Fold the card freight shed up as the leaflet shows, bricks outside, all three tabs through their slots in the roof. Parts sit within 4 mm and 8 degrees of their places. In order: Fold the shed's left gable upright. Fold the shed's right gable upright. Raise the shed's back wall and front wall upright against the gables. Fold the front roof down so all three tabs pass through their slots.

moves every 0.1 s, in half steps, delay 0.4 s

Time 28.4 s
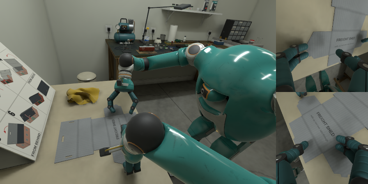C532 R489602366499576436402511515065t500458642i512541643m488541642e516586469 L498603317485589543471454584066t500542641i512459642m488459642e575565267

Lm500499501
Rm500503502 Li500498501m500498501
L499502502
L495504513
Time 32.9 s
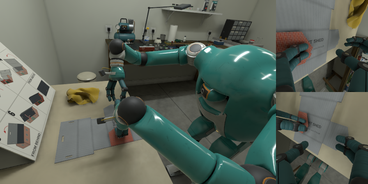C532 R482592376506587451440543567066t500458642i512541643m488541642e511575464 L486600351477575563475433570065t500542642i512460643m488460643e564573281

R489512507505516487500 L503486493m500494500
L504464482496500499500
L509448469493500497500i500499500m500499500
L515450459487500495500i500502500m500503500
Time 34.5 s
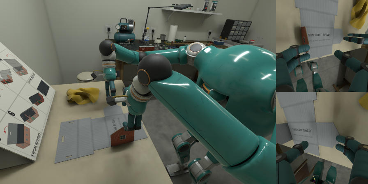C532 R477596380515589457471546584066t500458642i512541643m488541642e509573460 L496581338473589537473456586055t500537635i512465635m488465635e566555274

Lt500500498i500499500m500499500
hold
hold
L501502503
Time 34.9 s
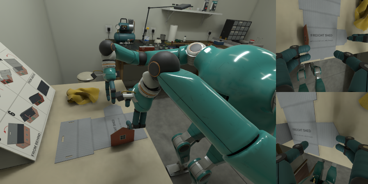C532 R477596380515589457471546584066t500458642i512541643m488541642e509573460 L497582340468590529473463589052t500535634i512467634m488467634e566554274

hold
hold
hold
L507508509486498508500
L515518518473496515500
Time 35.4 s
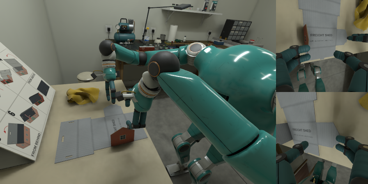C532 R477596380515589457471546584066t500458642i512541643m488541642e509573460 L498582340469590529473462589052t500535633i512466634m488466634e566554274

L515524523468494518500
L513526522468494518500
L509530522468494518500
L506534524468492518500
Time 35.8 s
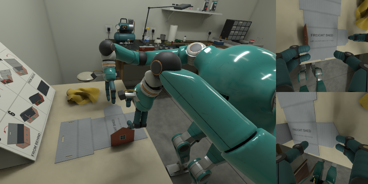C532 R477596380515589457471546584066t500458642i512541643m488541642e509573460 L499584341465591522474468591052t500535633i512466634m488466634e566554274

L503540527467492515500
L501544530467494515500
L499548532468494518500
L497546531470494517500e463504570
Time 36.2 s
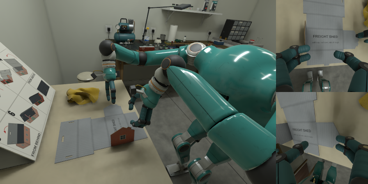C532 R477596380515589457471546584066t500458642i512541643m488541642e509573460 L501590345452588498473487595052t500535633i512466634m488466634e561552279

L497530518481496510500e477494545
L498508506
hold
L500498500
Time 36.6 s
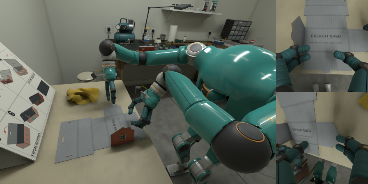C532 R477596380515589457471545584066t500458642i512541643m488541642e509573460 L501600351443578475468507594052t500535633i512466634m488466634e552554292

R499504502 L500506500
R500522504 L498528499
R502540505500498500500 L499548497
R503538503 L499546497
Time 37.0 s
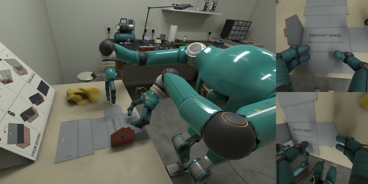C532 R477595380515589457471546584066t500458642i512541643m488541642e509573460 L500602353441575470467511594052t500535633i512466634m488466634e550553298

R501524503 L498530499
R499512502 L500520500
Lt500501501
Lm500501502
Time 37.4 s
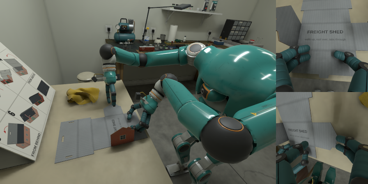C532 R477601380515589457470546584066t500458642i512541643m488541642e510576461 L500609352441575470467511594052t500535633i512466634m488466634e550557298

L503518499
R499504497m500501501 Lt500502502m500502503
R500504487i500502501
R505502476500502500500 L501516498m500502503
R503504480 Lt500502502
R503506486 Lm500502503
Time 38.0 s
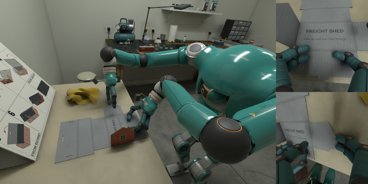C532 R477603381515589457470545584065t500458642i512540642m488540642e511577462 L500609353440574470466511594052t500535632i512466634m488465632e550558298

R501502492i500496500 Lt500503502
R503494493i500495500m500496500
R503478493i500494500m500495500e496486499
R502462490i500492500m500494500e493478495 L501518498m500502502
